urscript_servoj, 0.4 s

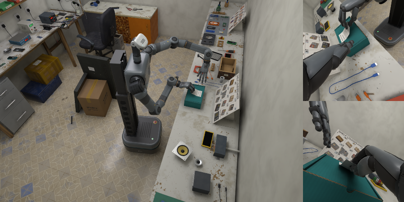R joints 26 7 -68 90 -55 -88 94, 533 75 920, 68 -9 -72, 69 -25 68, 0, tips 17 44 122, 24 54 124, 6 56 122, -13 49 119. L joints 76 59 -85 54 -58 77 86, 627 280 946, 5 29 -96, 13 95 30, 29, tips 58 -103 74, 33 -143 96, 6 -153 101, -22 -145 97. Torso joints 658. Base. Camera 391 -1237 2260, -13 64 -76, 99 14 -5
servoj([0.4498, 0.1179, -1.1843, 1.5667, -0.9516, -1.5312, 1.6416]) # right
rq_move(255) # right
set_thumb([0.017, 0.044, 0.122]) # right
set_index([0.024, 0.054, 0.124]) # right
set_middle([0.006, 0.056, 0.122]) # right
set_ring([-0.013, 0.049, 0.119]) # right
servoj([1.3186, 1.0357, -1.4804, 0.9495, -1.0208, 1.3428, 1.5080]) # left
rq_move(179) # left
set_thumb([0.058, -0.103, 0.074]) # left
set_index([0.033, -0.143, 0.096]) # left
set_middle([0.006, -0.153, 0.101]) # left
set_ring([-0.022, -0.145, 0.097]) # left
set_torso([0.658])
set_base([0.000, 0.000, 0.0000])

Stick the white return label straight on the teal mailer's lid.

set_thumb([0.024, 0.071, 0.107]) # right
set_index([0.022, 0.033, 0.112]) # right
set_middle([0.006, 0.047, 0.117]) # right
set_ring([-0.013, 0.049, 0.118]) # right
servoj([1.3275, 1.0206, -1.4866, 1.1590, -1.0769, 1.2229, 1.7387]) # left
rq_move(180) # left
set_index([0.034, -0.143, 0.096]) # left
set_ring([-0.022, -0.145, 0.096]) # left
set_base([0.000, 0.000, -0.0001])
